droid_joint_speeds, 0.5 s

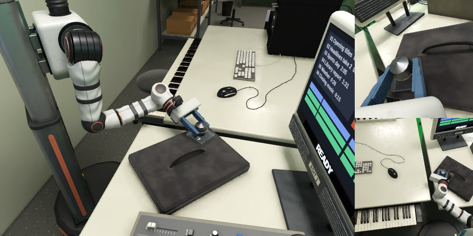R joints -12 2 107 -63 -79 -101, 351 -383 74, 24 -88 -40, -97 -26 0, 49. Torso joints 705. Camera -50 -908 641, 41 68 -61, 86 -52 0

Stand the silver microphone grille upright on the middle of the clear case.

[0.00, -0.01, 0.00, -0.01, 0.01, 0.01, 0.25, 0.000]
